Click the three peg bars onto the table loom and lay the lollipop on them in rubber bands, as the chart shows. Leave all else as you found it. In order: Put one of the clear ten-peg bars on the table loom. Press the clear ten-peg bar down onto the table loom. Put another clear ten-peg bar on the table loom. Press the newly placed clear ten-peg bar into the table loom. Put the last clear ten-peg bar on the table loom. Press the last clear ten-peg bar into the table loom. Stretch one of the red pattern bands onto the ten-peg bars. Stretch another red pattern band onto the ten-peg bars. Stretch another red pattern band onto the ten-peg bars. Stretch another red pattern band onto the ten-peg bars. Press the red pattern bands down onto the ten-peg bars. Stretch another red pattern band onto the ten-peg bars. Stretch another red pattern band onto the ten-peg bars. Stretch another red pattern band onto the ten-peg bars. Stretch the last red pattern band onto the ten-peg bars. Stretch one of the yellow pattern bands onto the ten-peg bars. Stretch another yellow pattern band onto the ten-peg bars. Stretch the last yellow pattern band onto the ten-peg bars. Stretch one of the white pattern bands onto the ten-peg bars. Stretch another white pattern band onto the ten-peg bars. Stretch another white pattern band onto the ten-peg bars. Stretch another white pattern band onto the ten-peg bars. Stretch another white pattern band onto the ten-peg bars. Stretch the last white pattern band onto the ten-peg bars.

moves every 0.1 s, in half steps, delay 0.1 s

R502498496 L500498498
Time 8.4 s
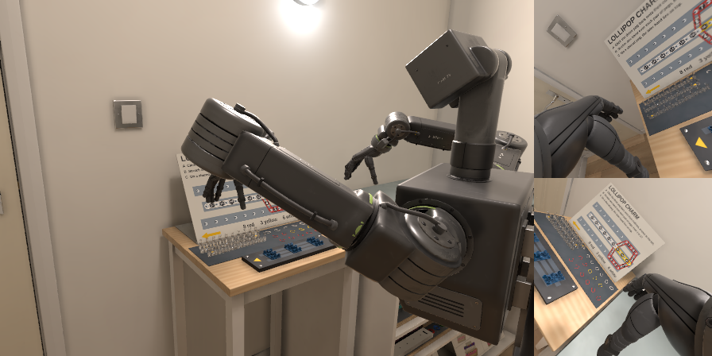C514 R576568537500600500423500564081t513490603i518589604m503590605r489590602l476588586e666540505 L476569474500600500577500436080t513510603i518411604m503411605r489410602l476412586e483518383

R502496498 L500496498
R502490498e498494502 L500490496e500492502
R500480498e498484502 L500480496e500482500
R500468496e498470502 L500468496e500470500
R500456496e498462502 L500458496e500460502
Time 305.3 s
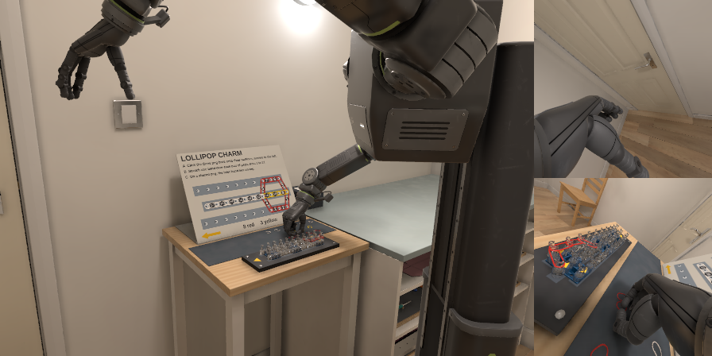C514 R524618536504600494416500446000t515533590i515549592m505536562r492534555l482533550e593530526 L429503412500600500600500492080t513510603i518411604m503411605r489410602l476412586e487451342

Rt500503500i501495500
Rt500503500i500499499
Rt500503500i500500499
Rt500504500
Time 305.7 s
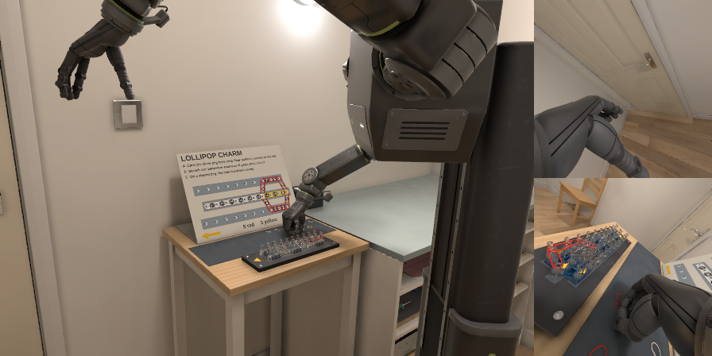C514 R524617536504600494416500446000t515536590i515548592m505537562r492534556l482533550e593530526 L429503412500600500600500492080t513510603i518411604m503411605r489410602l476412586e487451342

hold
Rt500504500
Rt500501499i500496499r500500499l500500499
Rt501503497i501494497m500500497r500500497l501500498
hold
R502494500t501503498l501500498
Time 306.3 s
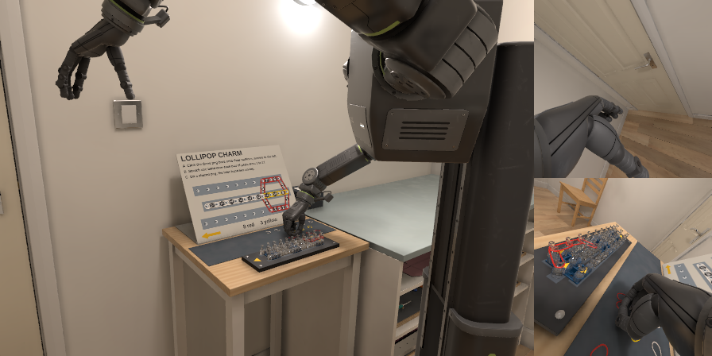C514 R524618536504600494416500446000t515539590i515549592m505537562r492534555l482533550e593530526 L429503412500600500600500492080t513510603i518411604m503411605r489410602l476412586e487451342

R502488498i501495498m500500497r500500498l500500498
R498484496r500500498l500500498
R494484492m500500497r500500498l500500498
R492484492m500500497r500500498l500500498e498488510
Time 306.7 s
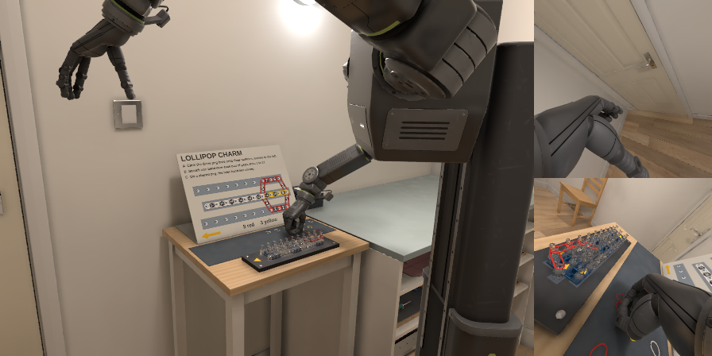C514 R525617536504600494416500446000t515539590i516547591m506537558r492534552l482533547e594529527 L429503412500600500600500492080t513510603i518411604m503411605r489410602l476412586e487451342

R490486492t500503498r500500498e496488510
R490490490t500501499i500497499r500501499l500501499
R490496492m500500501
R494500492t500501499i500498499l500501500
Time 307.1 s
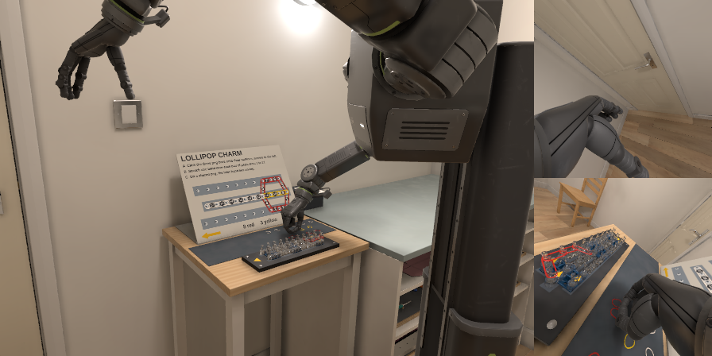C514 R523614535504600494416500446000t515539590i516547592m506537555r492534550l482533545e593527528 L429503412500600500600500492080t513510603i518411604m503411605r489410602l476412586e487451342

R496504494m500500502r500500501l500500501
R500504496
hold
hold
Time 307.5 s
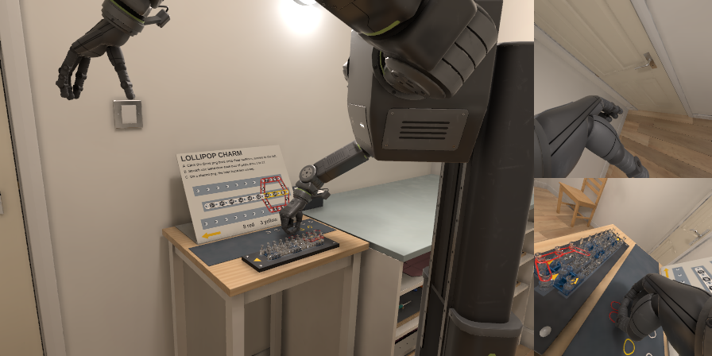C514 R522615534504600494416500446000t515538590i515547592m506537556r492534550l482534546e593528528 L429503412500600500600500492080t513510603i518411604m503411605r489410602l476412586e487451342

hold
Rt500501499
Rt500499500i500499499m500500502r500500501l500500501
Rt500496501i500500499r500499502l501499502
Rt500494501i500501500r500498503l501498503
Rm500500502r500499503
Rl500500502
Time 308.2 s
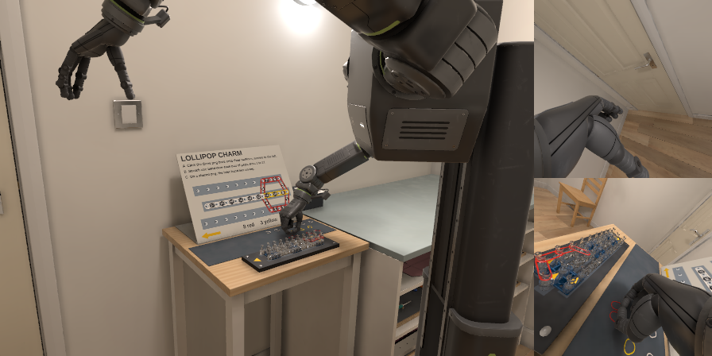C514 R522615534504600494416500446000t515536590i515547591m506537558r492534552l482533547e593528528 L429503412500600500600500492080t513510603i518411604m503411605r489410602l476412586e487451342

Rm500500502
Ri500499500m500500502r500501501
hold
Rm500500502
hold
Rt500505500i500495500
hold
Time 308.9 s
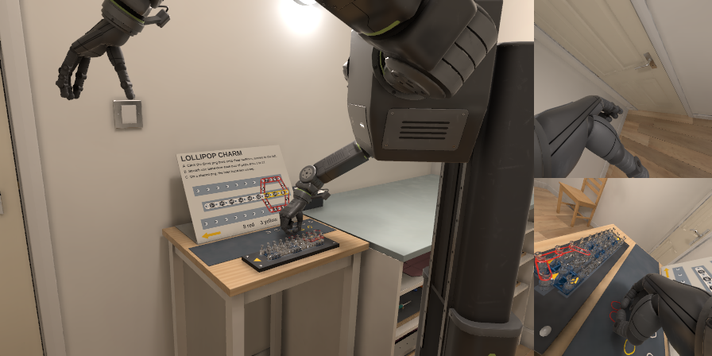C514 R522615534504600494416500446000t515531591i515547592m506536562r492534555l482533550e593528528 L429503412500600500600500492080t513510603i518411604m503411605r489410602l476412586e487451342

Ri501496500
Rt500501499i500498499
Rt501503498i501497498m500500498r499500499l500501499
Rm500500497r499500498l500500498
Rr500500497
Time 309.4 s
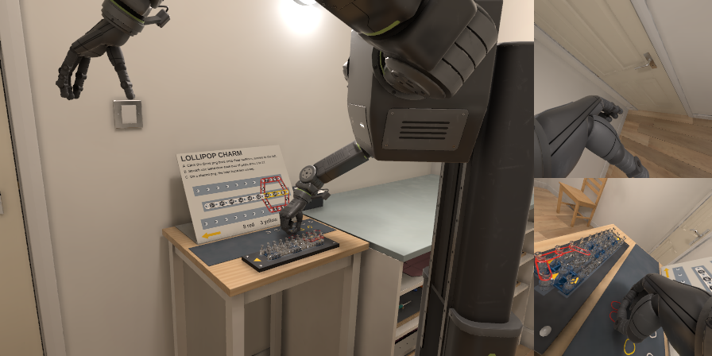C514 R522615534504600494416500446000t515535591i516544592m506536561r492534555l482533549e593528528 L429503412500600500600500492080t513510603i518411604m503411605r489410602l476412586e487451342

Rm500500498l500500498
Rm500500498r500501498
R502494498l500501499
R502488498l500501499
R502482498t500502499
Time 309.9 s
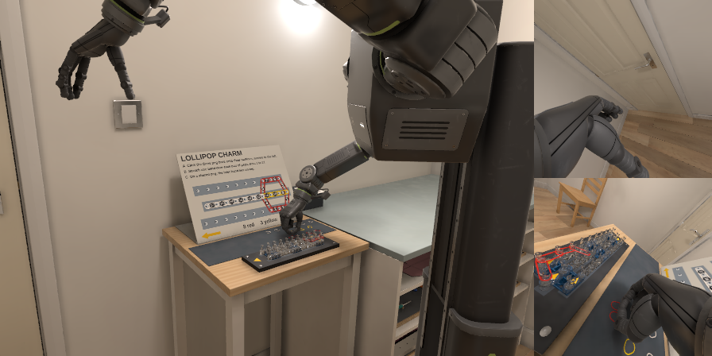C514 R522615534504600494416500446000t515535590i516544592m506536558r492535551l482533547e593528528 L429503412500600500600500492080t513510603i518411604m503411605r489410602l476412586e487451342

R502476498
R500472498
R500472498
R500478498
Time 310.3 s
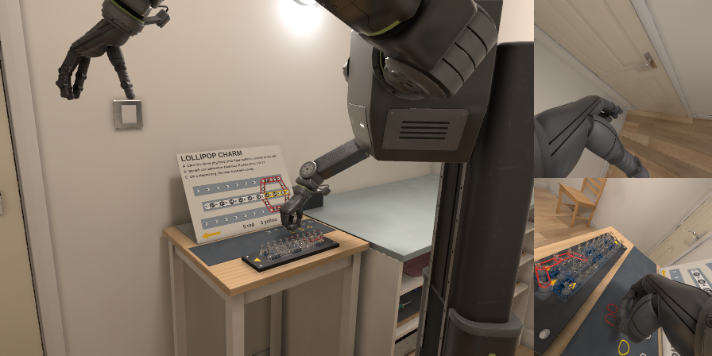C514 R522612534504600494416500446000t515535590i516544592m506536558r492535551l482534546e594525529 L429503412500600500600500492080t513510603i518411604m503411605r489410602l476412586e487451342

R502484498
Ri500498499
hold
hold
